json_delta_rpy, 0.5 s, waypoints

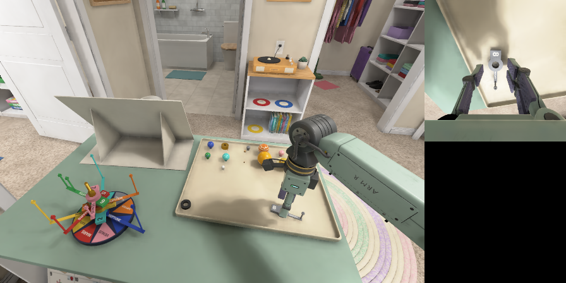R 563 -239 52, 0 0 -100, 88 -47 0, 48. Base. Camera 242 -6 533, 79 -6 -61, -7 -100 0

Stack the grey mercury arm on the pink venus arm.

{"arm": {"position": {"x": 0.2, "y": 0.1, "z": -25.5}}, "base": {"forward": -0.1, "left": -0.2, "turn_left": 0.0}}
